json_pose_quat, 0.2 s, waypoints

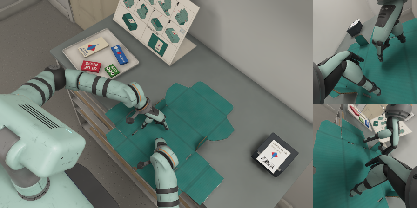R 428 -25 32, 2 0 -100, 71 71 2, 54, tips 13 -6 105, 13 85 105, 5 37 62. L 484 54 59, -10 -5 -99, -69 73 3, 60, tips 13 11 103, 13 -88 104, 5 -37 63. Base. Camera 77 -314 1110, 39 36 -85, 72 -69 4
{"right": {"position": [0.428, -0.025, 0.032], "rotation": [0.009, 0.382, 0.924, 0.005], "gripper": 0.054, "thumb": [0.013, -0.006, 0.105], "index": [0.013, 0.085, 0.105], "middle": [0.005, 0.037, 0.062]}, "left": {"position": [0.484, 0.054, 0.059], "rotation": [0.054, 0.369, -0.928, 0.004], "gripper": 0.060, "thumb": [0.013, 0.011, 0.103], "index": [0.013, -0.088, 0.104], "middle": [0.005, -0.037, 0.063]}, "base": [0.000, 0.000, 0.000]}

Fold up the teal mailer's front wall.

{"right": {"position": [0.406, -0.020, 0.034], "rotation": [0.056, 0.324, 0.944, 0.005], "gripper": 0.059, "thumb": [0.012, -0.010, 0.104], "index": [0.013, 0.089, 0.104], "middle": [0.005, 0.037, 0.063]}, "left": {"position": [0.484, 0.042, 0.056], "rotation": [0.043, 0.295, -0.954, 0.007], "index": [0.013, -0.089, 0.104]}}
